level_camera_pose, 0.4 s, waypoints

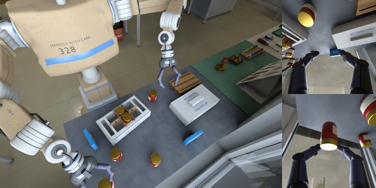R -123 611 10, 52 76 -38, 58 1 81, 39, tips 0 -29 146, 0 27 146. L 164 564 460, 15 82 -55, 96 0 26, 55, tips 0 36 146, 0 -35 146. Base. Camera 741, 2 82 57, 100 -2 0
R469653253552576462558501581039t500500500i500500500 L541641365515582445596500526055t500500500i500500500 B500500500

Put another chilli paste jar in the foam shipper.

R469640273558577472544500590024t500510497i500484496 L541641365515582445597500525055
